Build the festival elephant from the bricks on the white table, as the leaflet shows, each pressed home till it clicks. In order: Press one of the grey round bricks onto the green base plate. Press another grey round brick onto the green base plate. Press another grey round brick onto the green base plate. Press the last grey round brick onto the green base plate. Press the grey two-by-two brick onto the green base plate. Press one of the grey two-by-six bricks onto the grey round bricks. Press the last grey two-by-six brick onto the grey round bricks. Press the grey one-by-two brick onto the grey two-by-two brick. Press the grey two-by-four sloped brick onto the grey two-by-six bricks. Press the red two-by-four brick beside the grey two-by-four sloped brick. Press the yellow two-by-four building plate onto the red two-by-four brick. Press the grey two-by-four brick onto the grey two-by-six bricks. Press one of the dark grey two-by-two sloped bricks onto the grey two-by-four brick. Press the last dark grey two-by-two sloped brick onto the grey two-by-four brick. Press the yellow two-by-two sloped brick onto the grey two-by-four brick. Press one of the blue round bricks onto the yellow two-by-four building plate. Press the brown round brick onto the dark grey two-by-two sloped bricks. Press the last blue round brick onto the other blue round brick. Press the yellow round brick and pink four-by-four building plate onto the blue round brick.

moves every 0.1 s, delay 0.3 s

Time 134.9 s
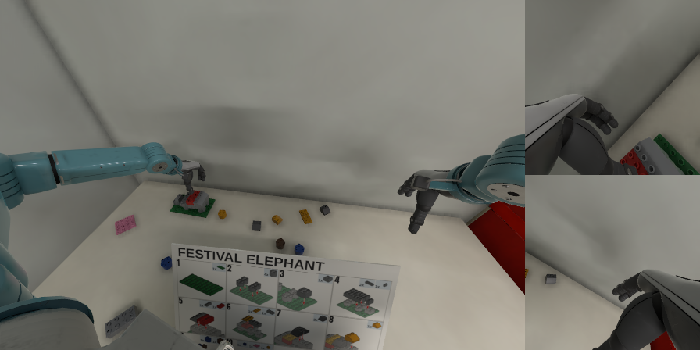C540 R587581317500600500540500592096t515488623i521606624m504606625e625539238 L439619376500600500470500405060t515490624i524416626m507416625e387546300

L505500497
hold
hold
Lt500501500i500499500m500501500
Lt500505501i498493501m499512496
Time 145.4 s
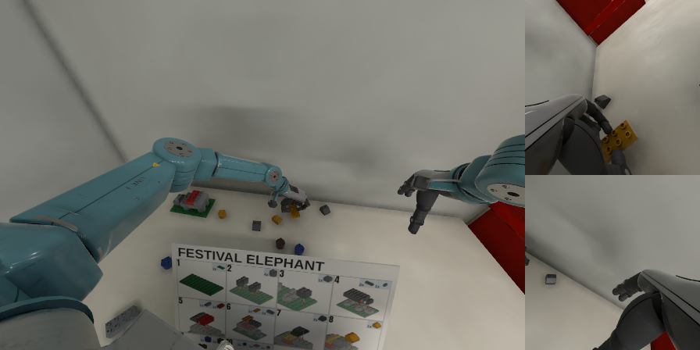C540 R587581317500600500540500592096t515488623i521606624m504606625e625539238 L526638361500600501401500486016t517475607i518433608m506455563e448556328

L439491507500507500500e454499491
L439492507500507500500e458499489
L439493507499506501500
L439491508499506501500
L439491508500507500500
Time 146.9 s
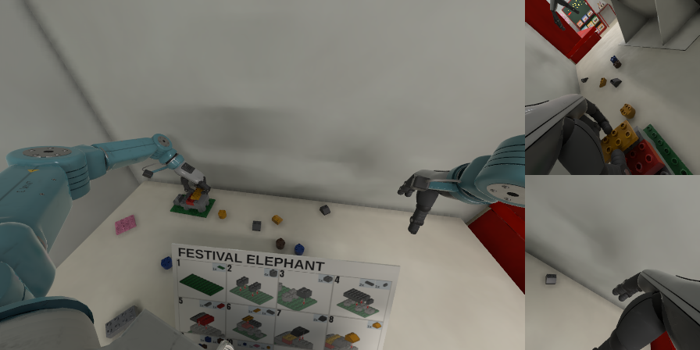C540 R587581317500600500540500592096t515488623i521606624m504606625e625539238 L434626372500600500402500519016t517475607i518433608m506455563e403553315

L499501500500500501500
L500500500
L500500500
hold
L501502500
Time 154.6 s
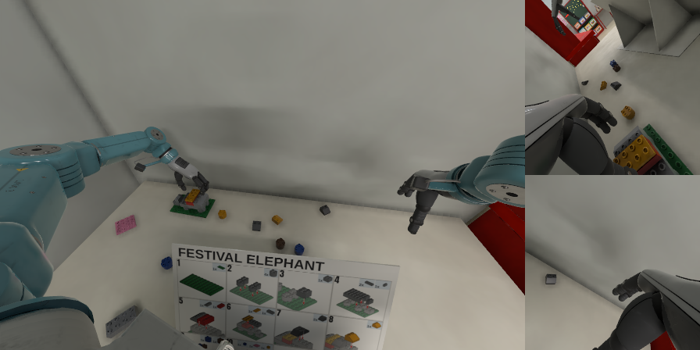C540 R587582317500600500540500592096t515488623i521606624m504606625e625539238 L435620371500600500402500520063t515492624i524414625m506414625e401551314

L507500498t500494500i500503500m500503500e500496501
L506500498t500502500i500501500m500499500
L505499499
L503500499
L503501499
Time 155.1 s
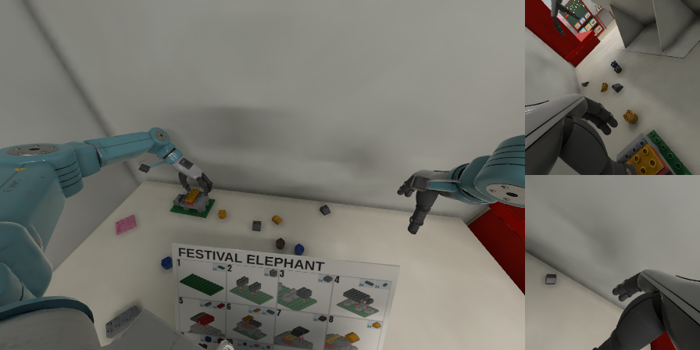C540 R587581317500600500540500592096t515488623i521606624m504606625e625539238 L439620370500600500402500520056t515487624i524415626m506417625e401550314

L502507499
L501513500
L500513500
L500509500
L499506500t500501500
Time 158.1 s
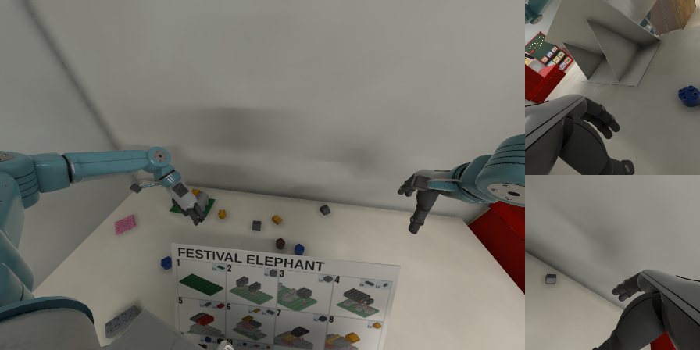C540 R587581317500600500540500592096t515488623i521606624m504606625e625539238 L439629338500600501420500560045t515484624i524424625m506424625e389549302

L478504444500509500500
L474501445500506500500
L472499445499504500500
L472499447e482483457
L473499452499501500500
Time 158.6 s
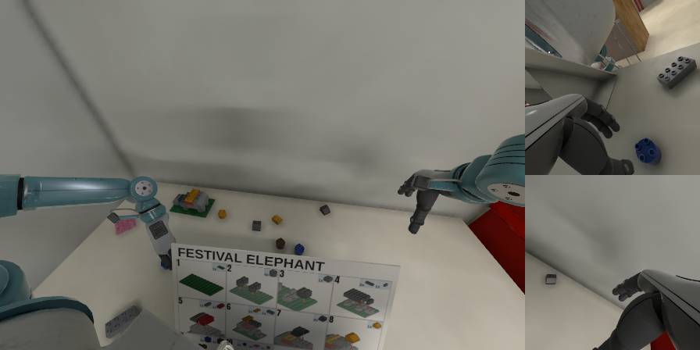C540 R587581317500600500540500592096t515488623i521606624m504606625e625539238 L430633307500600501437499578044t515483624i524424625m506423625e378544286

L476499457
L479500464
L483501472
L488502480
L492502488
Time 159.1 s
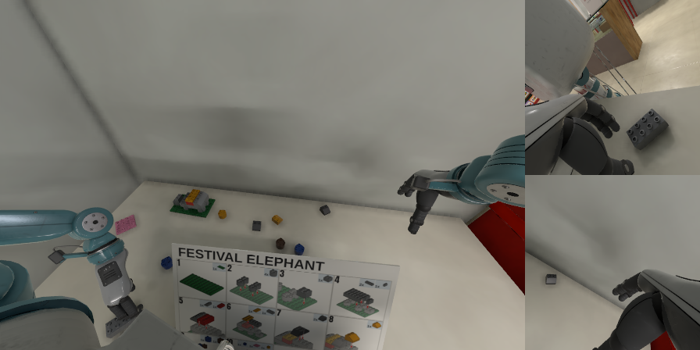C540 R587581317500600500540500592096t515488623i521606624m504606625e625539238 L415633281500600500439500579044t515483624i524424625m506423625e371535266

L496502494
hold
hold
hold
L499506501
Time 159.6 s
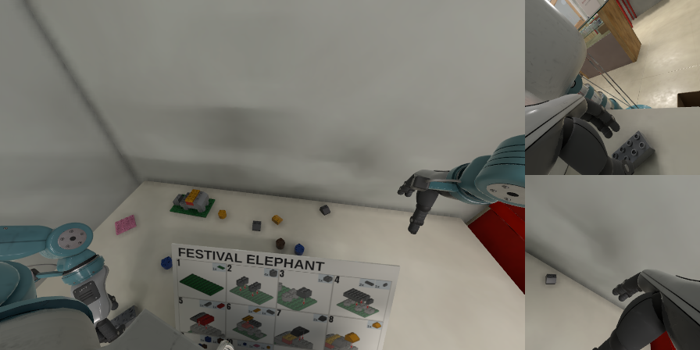C540 R587581317500600500540500592096t515488623i521606624m504606625e625539238 L412634276500600500439500579044t515483624i524424625m506423625e371533262

L498511501
L499513501
L500512500
L500510500
L500508500
hold
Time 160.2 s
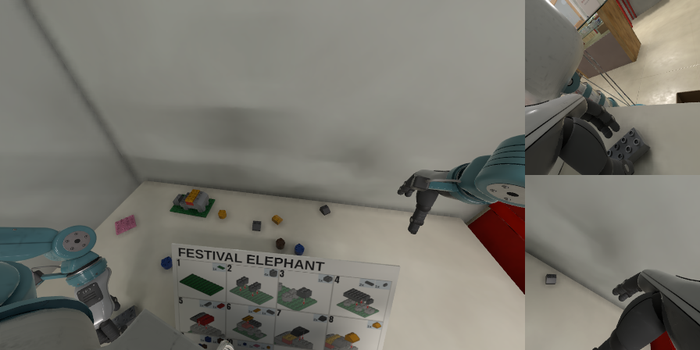C540 R587581317500600500540500592096t515488623i521606624m504606625e625539238 L412638276500600500439500579044t515483624i524424625m506423625e371535266

hold
hold
Lt500494500i500505500m500505500
Lt500489500i500511500m500511500
Lt500489500i500512500m500512500
Lt500497500i500502500m500501500
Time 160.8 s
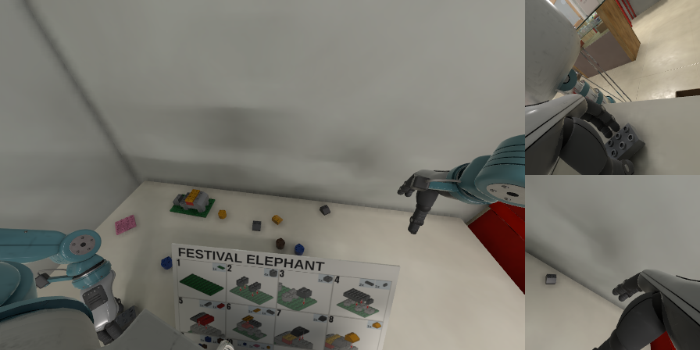C540 R587581317500600500540500592096t515488623i521606624m504606625e625539238 L412641276500600500439500579044t515483624i524424625m506424625e372536267

Lt501487496i499505498m500504497
Lt503474491i498511496m499510495
Lt503468488i498516495m499515494
hold
Lt503469488i498518494m500516494
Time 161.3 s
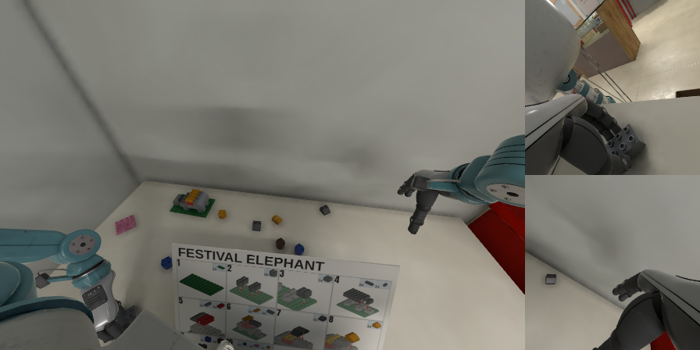C540 R587581317500600500540500592096t515488623i521606624m504606625e625539238 L412641276500600500439500579027t515474624i524432625m506431624e372536267

hold
hold
L501495506500496500500
L501490514500491500500
L501489523500484500500e499501492
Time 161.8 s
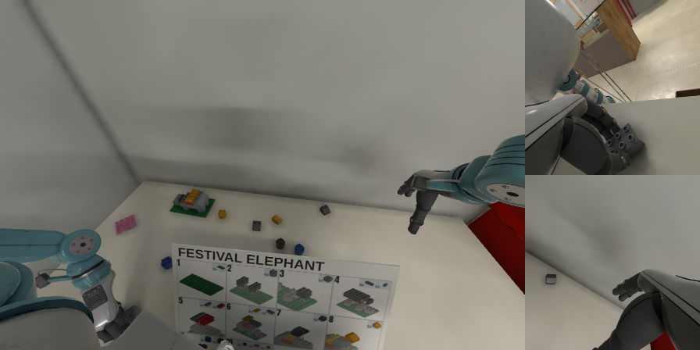C540 R587581317500600500540500592096t515488623i521606624m504606625e625539238 L412641276500600500439500579025t515473624i523432625m507432624e372536267

L502489532500479500500e499503494
L503489540500474500500e499505496
L504490545501470500500e500504500
L504490547501468500500
L504490547500468500500
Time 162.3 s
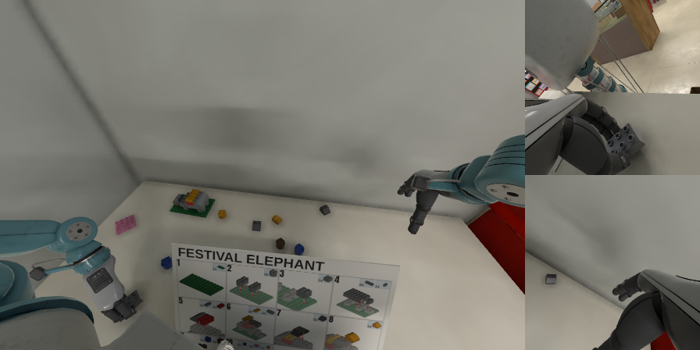C540 R587581317500600500540500592096t515488623i521606624m504606625e625539238 L413636288500600500420500560025t515473624i523433625m507432624e371537264

L504490548500468500500
L503491548501468500500
L503491547501468500500
L504491547501468500500
L504491547501468500500
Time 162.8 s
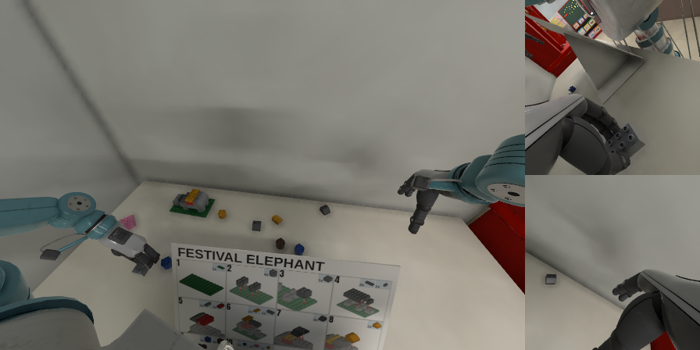C540 R587581317500600500540500592096t515488623i521606624m504606625e625539238 L415630313500600499400500504025t515473624i523433625m507432624e371538267

L503490547501468500500
L503490547500468500500
L504491547500468501500
L504492546501469501500
L504492545501470500500
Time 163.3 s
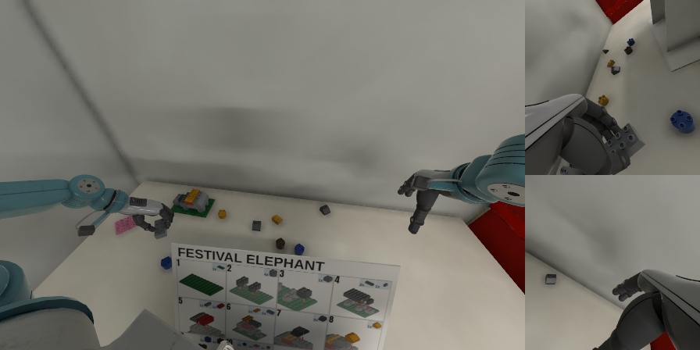C540 R587581317500600500540500592096t515488623i521606624m504606625e625539238 L416625339500600499415500447025t515473624i523433625m507432624e373538275

L503492542501472500500
L502494538501475501500
L502496532501479501500
L502498527501482501500
L501502519501487501500
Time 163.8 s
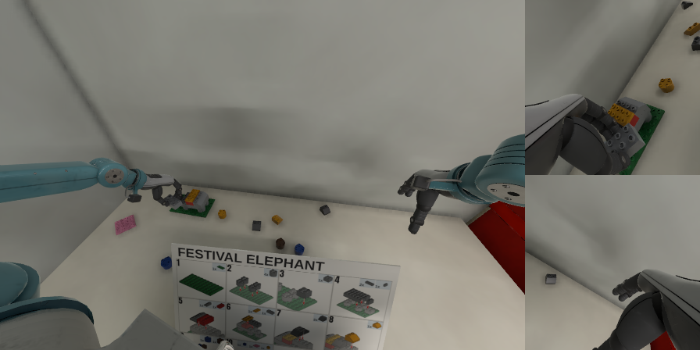C540 R587581317500600500540500592096t515488623i521606624m504606625e625539238 L418620365500600499460499408025t515473624i523433625m507432624e377542286

L500504511501492501500
L500504505
hold
hold
hold
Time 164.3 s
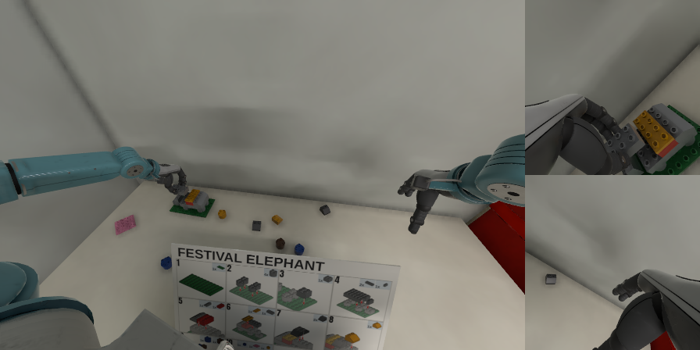C540 R587581317500600500540500592096t515488623i521606624m504606625e625539238 L419621374500600500480500402025t515473624i523433625m507432624e381546292

L499500500
hold
L499502500500499500500
L499504500500498500500
L500509500
L500513500t504468487i498516495m498515495
L500513500
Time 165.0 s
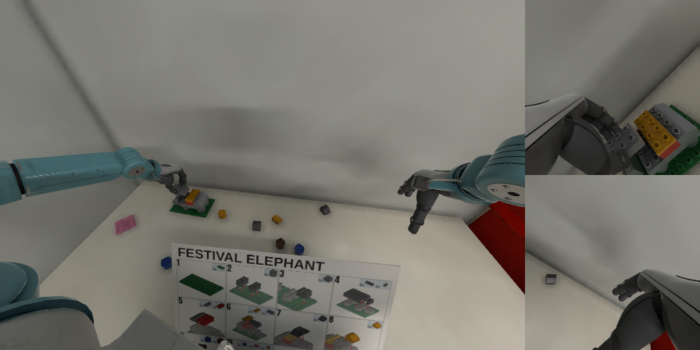C540 R587581317500600500540500592096t515488623i521606624m504606625e625539238 L419622374500600500481500402025t515473624i523433625m507432624e381546292

L501510500
L501507500
L502504500
L502503499
L501502499
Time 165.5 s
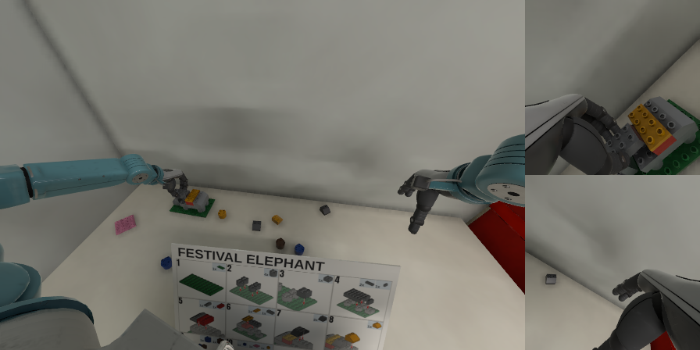C540 R587581317500600500540500592096t515488623i521606624m504606625e625539238 L419627374500600500481500402025t515473624i523432625m505432625e382548293

L500502499
L499502499
L500502501
L500501502
L500501501
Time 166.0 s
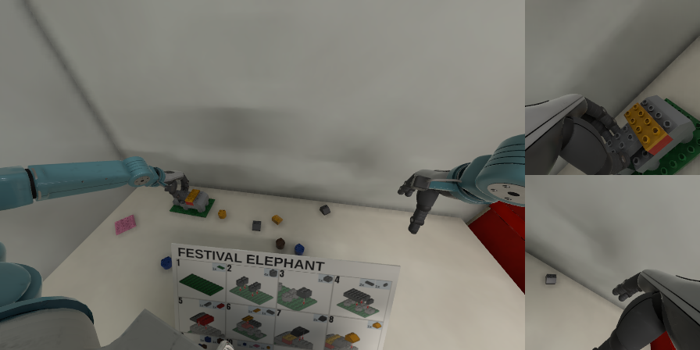C540 R587581317500600500540500592096t515488623i521606624m504606625e625539238 L419628374500600500481500402025t516473624i523432625m505432625e382548293

L500502500
L500504499
L500506499
L500508500t502468487
L500510500
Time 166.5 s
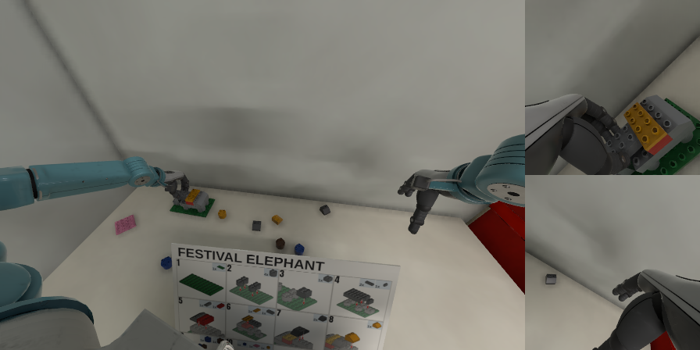C540 R587581317500600500540500592096t515488623i521606624m504606625e625539238 L419629374500600500481500402025t516473624i523432625m505432625e382548294

L500512499
L499514499
L499514499
L499510499499500500500
hold
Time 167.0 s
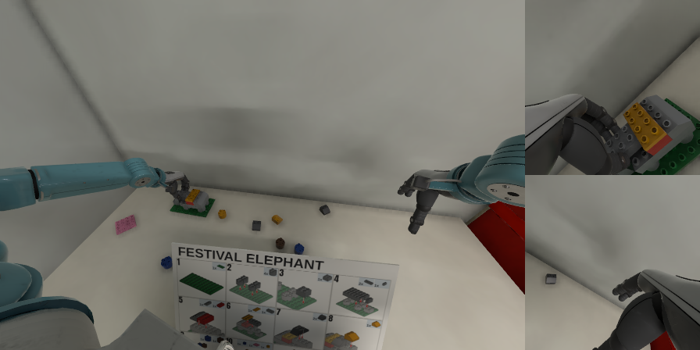C540 R587581317500600500540500592096t515488623i521606624m504606625e625539238 L419630375500600501482501402025t514473624i523433625m505432625e382549295

hold
L499508499t502481495i499509498m500508497
L499506499t500498500i500501500m500501500
L499504499t500501500i500499500m500499500
L499503499t500501500i500499500m500499500
L500500500t500501500i500498500m500498500
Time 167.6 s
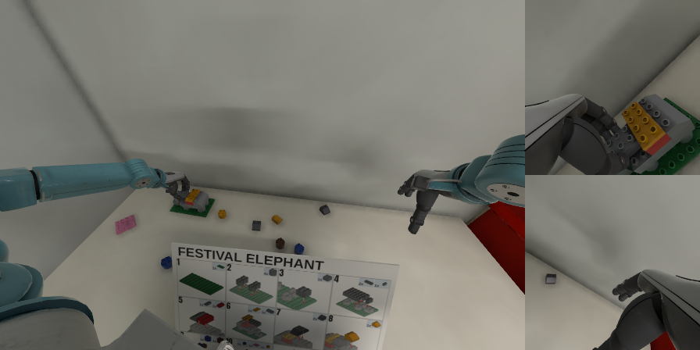C540 R587581317500600500540500592096t515488623i521606624m504606625e625539238 L419630375500600501482501402026t514473624i523432625m505432625e382549294

L500498500t500502500i500498500m500498500
Lt500507500i500493500m500494500
L500499500t501506500i500494500m500495500
Lt501504500i500497500m501498500
hold
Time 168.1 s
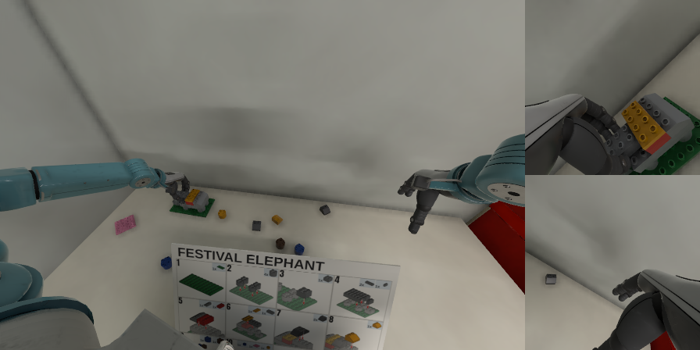C540 R587581317500600500540500592096t515488623i521606624m504606625e625539238 L419630374500600500482500402033t514477624i523429625m505429625e382549294

hold
L500496500i501501500
L500492500
L500488500
L500485500
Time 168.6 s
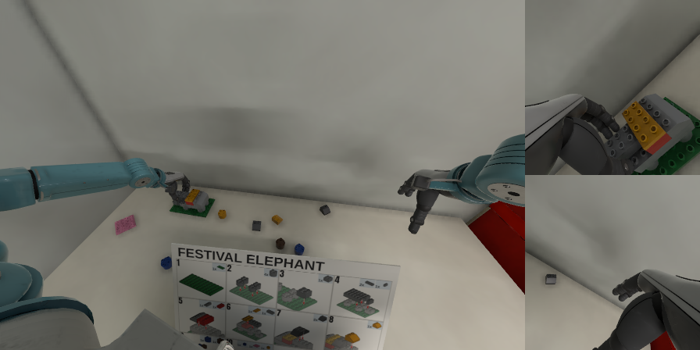C540 R587581317500600500540500592096t515488623i521606624m504606625e625539238 L419629374500600500481500402041t515481624i523425625m506426625e382548294

L500482500
L500482500
L500485500
L500489500
L500494500
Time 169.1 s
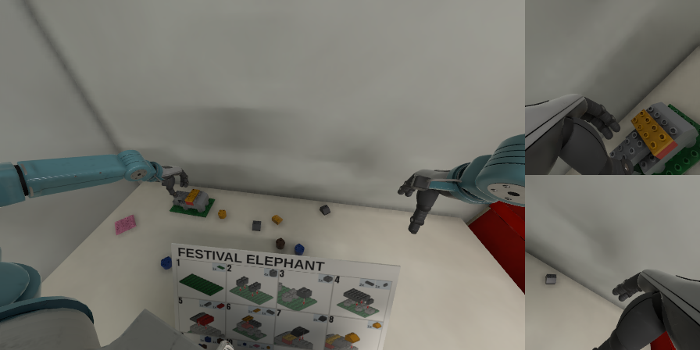C540 R587581317500600500540500592096t515488623i521606624m504606625e625539238 L420621374500600500482500402041t515482624i524425625m506426625e381546292

hold
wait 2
Li499498501
Lt500507502i498491502m499509497
Lt500518502i496482502m499522480
Lt500524500i493475499m499528461
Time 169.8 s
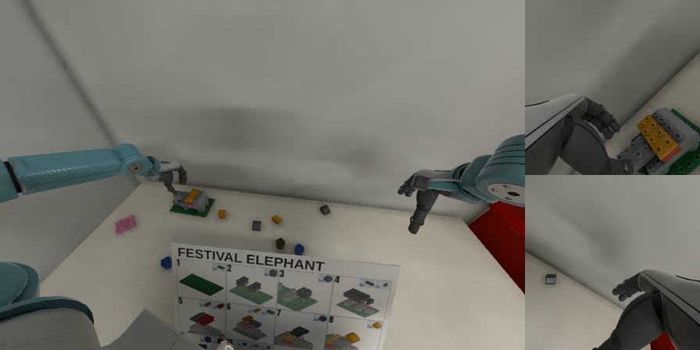C540 R587581317500600500540500592096t515488623i521606624m504606625e625539238 L419618374500600500482500402042t515482624i524425625m506426625e380545291

Lt500522497i494480496m500519457
Lm500506475
Li498495498m501503491
Li499498500m501501496
hold
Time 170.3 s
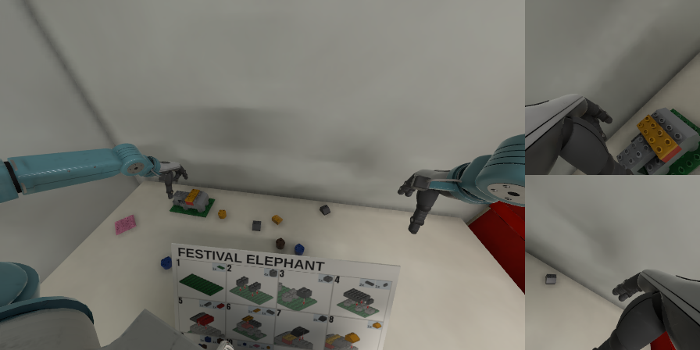C540 R587581317500600500540500592096t515488623i521606624m504606625e625539238 L419618374500600500482500402069t515510624i516396624m505456578e380545291

hold
L508500498499504500500t500493501i499510502
L517500496499509500500t500487501i499515502
L529503494500515500500t500485501i500516501
L538507491500520500500t500487500i500512500
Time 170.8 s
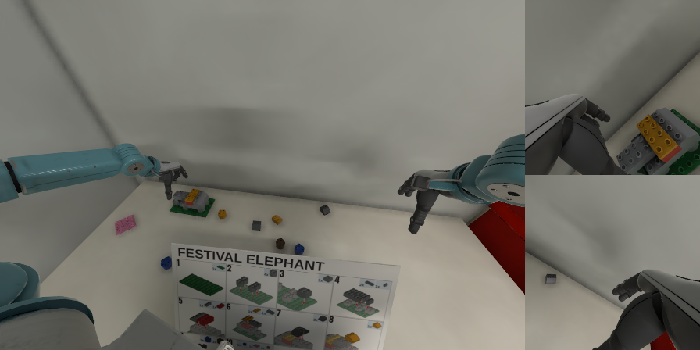C540 R587581317500600500540500592096t515488623i521606624m504606625e625539238 L421618374500600500479500402068t515510623i515397624m506457575e380545291

L547510487500525499500t500488500i500511500
L552511484500528499500t500487500i500511500
L554511482500530500500i501508500m500500499
L555511481500530500500t501500500i500501500m500499500
L555510480500531500500t500498500i500501500
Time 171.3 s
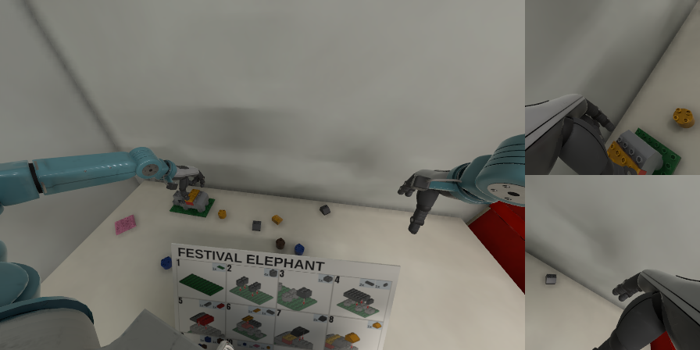C540 R587581317500600500540500592096t515488623i521606624m504606625e625539238 L442622368500600500443500418035t515488624i515419626m506457574e384549296

L554510480500531499500t501492499i501510499m500500499
L554509480500530499500t501480496i502522495m500500497e526514522
L552509480500530500500t500499500i500501500m500501500
L548507482500528500500t499506501i499490501m500500501
L543507484500524500500t499510502m500500502
